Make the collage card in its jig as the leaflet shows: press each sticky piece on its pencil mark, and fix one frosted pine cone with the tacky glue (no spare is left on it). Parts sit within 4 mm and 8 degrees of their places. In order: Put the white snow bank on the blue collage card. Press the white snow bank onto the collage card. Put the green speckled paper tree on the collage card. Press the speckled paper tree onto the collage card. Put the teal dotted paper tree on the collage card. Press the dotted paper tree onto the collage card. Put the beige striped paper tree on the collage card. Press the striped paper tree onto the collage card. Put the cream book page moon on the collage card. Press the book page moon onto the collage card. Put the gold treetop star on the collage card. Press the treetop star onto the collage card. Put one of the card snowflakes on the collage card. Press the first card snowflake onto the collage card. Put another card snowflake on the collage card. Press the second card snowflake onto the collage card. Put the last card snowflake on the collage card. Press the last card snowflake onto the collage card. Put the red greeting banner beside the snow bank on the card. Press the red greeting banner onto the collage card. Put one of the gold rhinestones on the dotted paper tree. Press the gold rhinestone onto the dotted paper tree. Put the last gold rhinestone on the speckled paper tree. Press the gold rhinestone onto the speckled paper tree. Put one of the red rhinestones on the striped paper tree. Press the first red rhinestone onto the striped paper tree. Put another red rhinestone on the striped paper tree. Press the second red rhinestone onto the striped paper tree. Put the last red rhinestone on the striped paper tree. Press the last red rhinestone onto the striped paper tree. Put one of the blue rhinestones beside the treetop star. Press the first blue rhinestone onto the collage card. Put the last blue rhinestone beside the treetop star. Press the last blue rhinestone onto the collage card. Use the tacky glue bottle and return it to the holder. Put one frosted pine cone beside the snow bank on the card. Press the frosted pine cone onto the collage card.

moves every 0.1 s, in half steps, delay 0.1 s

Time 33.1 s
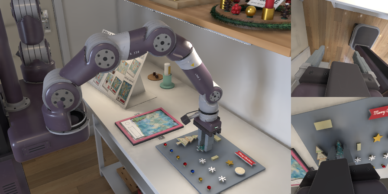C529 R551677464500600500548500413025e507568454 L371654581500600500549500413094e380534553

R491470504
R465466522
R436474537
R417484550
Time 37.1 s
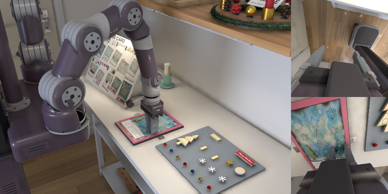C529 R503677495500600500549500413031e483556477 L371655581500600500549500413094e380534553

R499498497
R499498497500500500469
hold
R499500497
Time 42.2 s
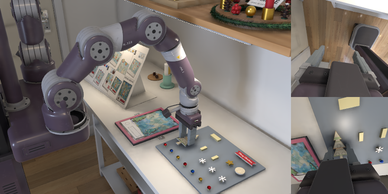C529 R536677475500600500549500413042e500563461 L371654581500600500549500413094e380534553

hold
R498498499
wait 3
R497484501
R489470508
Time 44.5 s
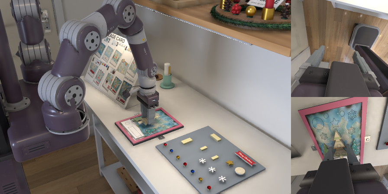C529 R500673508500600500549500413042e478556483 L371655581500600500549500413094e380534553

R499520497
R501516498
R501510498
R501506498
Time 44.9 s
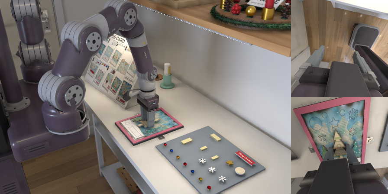C529 R500677508500600500549500413042e479559484 L371655581500600500549500413094e380534553

hold
R499500497500500500510
R499500497500500500505
R499498497
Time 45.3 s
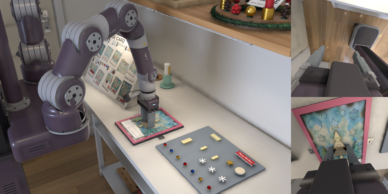C529 R500678508500600500549500413052e479559485 L371655581500600500549500413094e380534553

R501492498
R501486498
R499488497
hold
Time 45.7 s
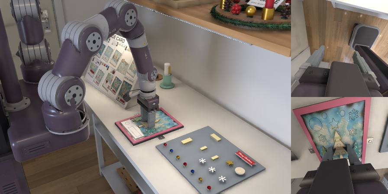C529 R500677508500600500549500413047e479559484 L371655581500600500549500413094e380534553

hold
R501498498500500500460
R501498498500500500460
R501498498500500500462
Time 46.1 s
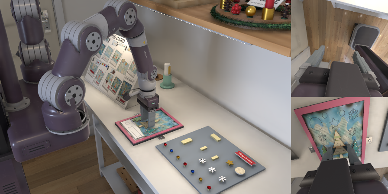C529 R500676508500600500549500413038e478558484 L371655581500600500549500413094e380534553

hold
hold
R499502497
R499506497
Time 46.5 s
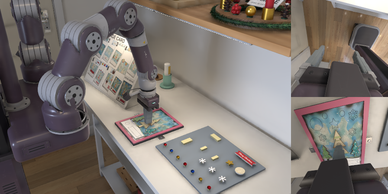C529 R500676508500600500549500413000e479558484 L371655581500600500549500413094e380534553

R499508497
R499506497
R499504497
hold
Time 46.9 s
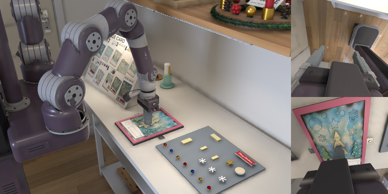C529 R500678508500600500549500413000e479559484 L371655581500600500549500413094e380534553

hold
R500488496
R507474492500504500500
R530466471500512500500
R553470447500518500540
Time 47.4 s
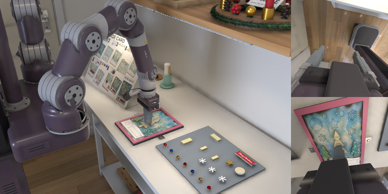C529 R500675507500600500548500412000e478557483 L371655581500600500549500413094e380534553

R568482428502524501540
R575492423501530498530
R579496421501532498500
R579498421499534497500
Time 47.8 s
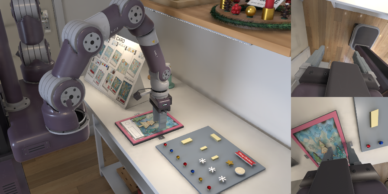C529 R513671494500600501532501405046e486554473 L371654581500600500549500413094e380534553

R578500418498536499500
R580500419499536497500
R579500421499536497500
R579500421499538497500
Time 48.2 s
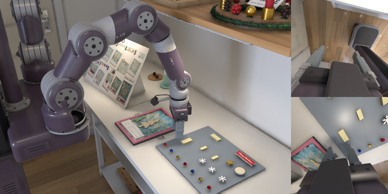C529 R530671478501600501508501400046e495556462 L371655581500600500549500413094e380534553

R579500421499538497500
R580500419499536497500
R579500421501534498500
R579500421501534498500
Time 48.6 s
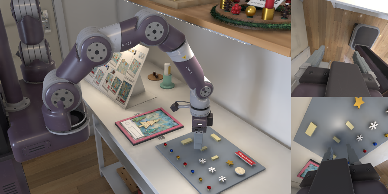C529 R546671461502600501481501402046e502561451 L371654581500600500549500413094e380534553

R580500419499534497500
R579500421499532497500
R576500426499528497500
R569500431499522497500
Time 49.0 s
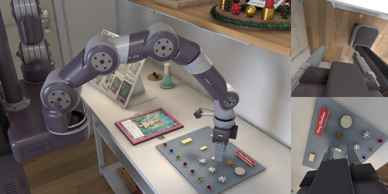C529 R563671444503600501458502409046e509569441 L371654581500600500549500413094e380534553

R551500446
R534500464499504497500
R516498484
R506498494
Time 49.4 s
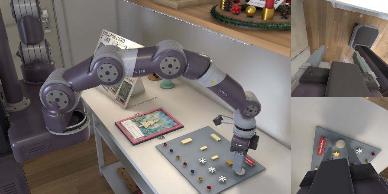C529 R574671432503600500449502414046e514578435 L371654581500600500549500413094e380534553

hold
hold
R497508498
R496518495500502500500
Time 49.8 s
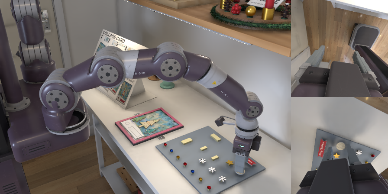C529 R575671432504600500449502414046e514578434 L371654581500600500549500413094e380534553

R496520495
R497516496
R497512498
R498508499
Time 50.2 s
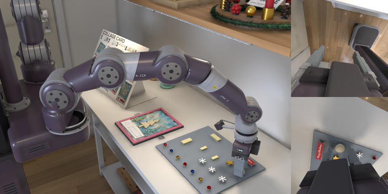C529 R575675431504600500448502415046e515581434 L371654581500600500549500413094e380534553

hold
R498500499
hold
R498498499500500500460
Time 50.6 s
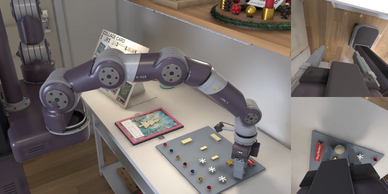C529 R574677431504600500448502415046e515582434 L371654581500600500549500413094e380534553

R498496499500500500460
R498498499500500500460
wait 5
R496484503
R492470509
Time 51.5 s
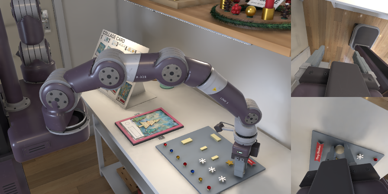C529 R575677431504600500448502415030e515582434 L371654581500600500549500413094e380534553

R476466535
R457474561
R444484579501500503500
R439490587
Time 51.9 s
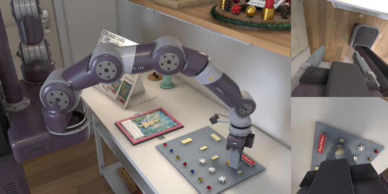C529 R570671438504600500448502414030e512574438 L371654581500600500549500413094e380534553

R437496591
R437498591
R437498591501500503500
R436498590
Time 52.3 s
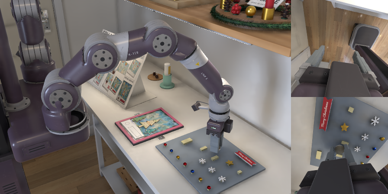C529 R558670457504600500448502414030e506566449 L371654581500600500549500413094e380534553

R437498591503500504500
R437498591
R437498591
R437500591501500503500
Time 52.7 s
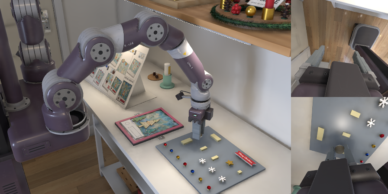C529 R545670477502600500448501414030e500562460 L371654581500600500549500413094e380534553

R437500591
R437498591
R437498591501500503500
R437500591
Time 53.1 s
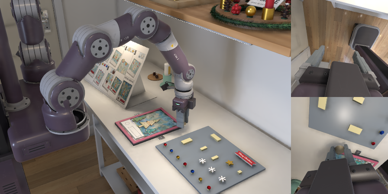C529 R533670496502600500448501414030e493561472 L371655581500600500549500413094e380534553

R437500591
R438500589
R443502585
R448506576
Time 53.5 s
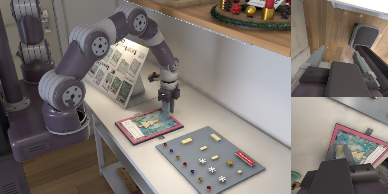C529 R520670516501600499448500414030e486563484 L371655581500600500549500413094e380534553

R462510555
R478514531501500503500 L499498497
R490510513
R496504503
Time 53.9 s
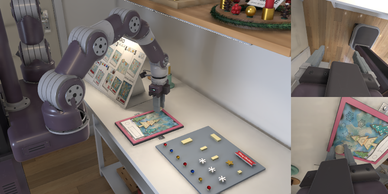C529 R512673528500600499448499414030e481567491 L371655581500600500549500413094e380534553

hold
hold
R502506497
R502514497
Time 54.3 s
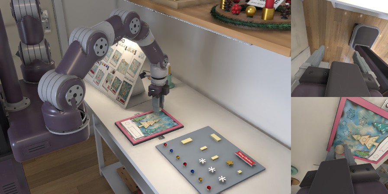C529 R512673529500600500448500414030e481567491 L371655581500600500549500413094e380534553

R502518497
R500516496
R500510496501500498500
R499506497
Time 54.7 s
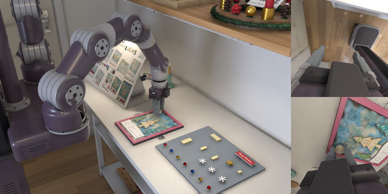C529 R512677528500600500448499414030e482570492 L371655581500600500549500413094e380534553

hold
R499500497500500500510
R499498497500500500506
hold
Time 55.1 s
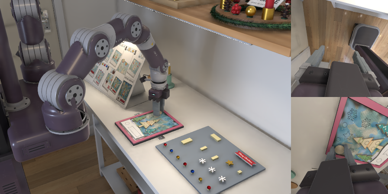C529 R512678528500600500448500414039e482570492 L371655581500600500549500413094e380534553

hold
hold
R500492500
R501488498
R499490497
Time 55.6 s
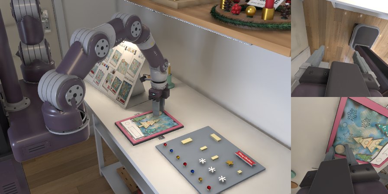C529 R512677528500600500448500414036e482570492 L371655581500600500549500413094e380534553

R499494497
hold
hold
R499500497500500500464
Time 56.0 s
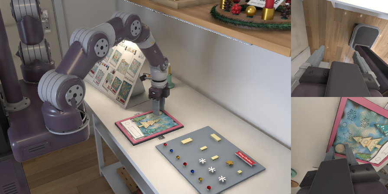C529 R512676528500600500448500414036e482569492 L371655581500600500549500413094e380534553

hold
hold
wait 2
R499500497
R499504497
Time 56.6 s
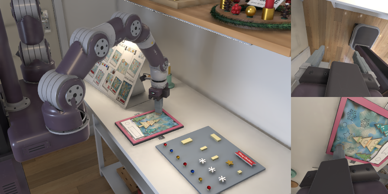C529 R512676528500600500448500414000e482569492 L371655581500600500549500413094e380534553

R498508499
R498508499
hold
R499504497
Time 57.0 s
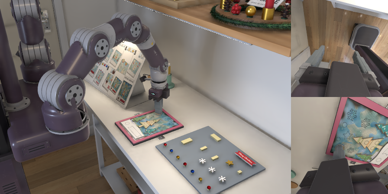C529 R512677528500600500448500414000e482570492 L371654581500600500549500413094e380534553

hold
hold
R500490496502498501500
R505476491
R523466467500492500500
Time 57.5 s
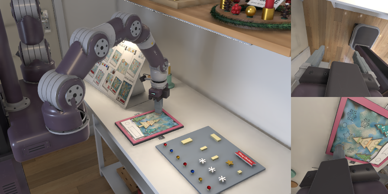C529 R512676528500600500449500414000e482570492 L371655581500600500549500413094e380534553

R539468439500486500539e523464467 Le501500498
R552480419500482500500
R559490412500480500500
R561496408500478500500
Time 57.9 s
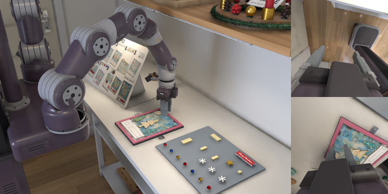C529 R521671515500600500458500409039e486563485 L371655581500600500549499413094e380534553

R561496408498476499500
R559498407498476499500
R559498407498476499500
R559498407500474500500
